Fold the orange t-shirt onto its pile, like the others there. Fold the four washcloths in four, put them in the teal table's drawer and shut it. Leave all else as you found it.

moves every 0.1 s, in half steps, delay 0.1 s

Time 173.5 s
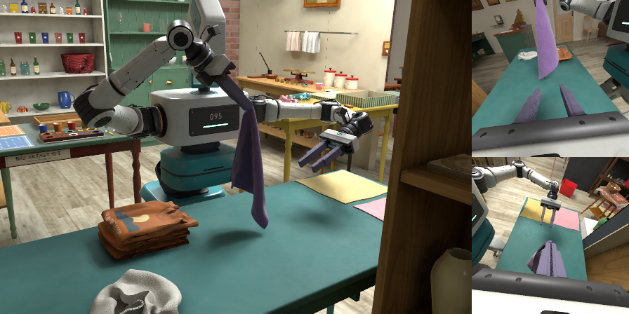C517 R510553546564570531555486418002e408553532 L558605578425543450445500583050e597581686

hold
hold
hold
hold
hold
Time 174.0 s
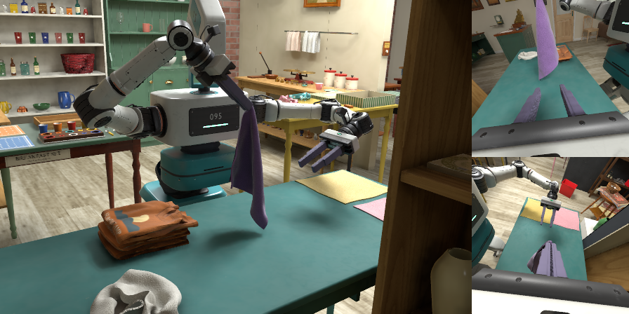C517 R510553546564570531555486418002e408553532 L558605578425543450445500583050e597581686

hold
hold
hold
hold
hold
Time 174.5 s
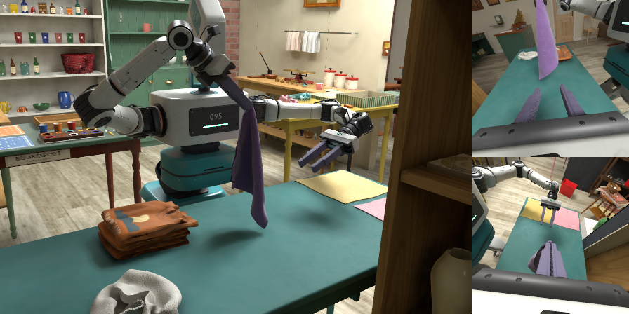C517 R510553546564570531555486418002e408553532 L558605578425543450445500583050e597581686

hold
hold
hold
R500500500499500502500
R502500496488502503500
R503498495476506504500
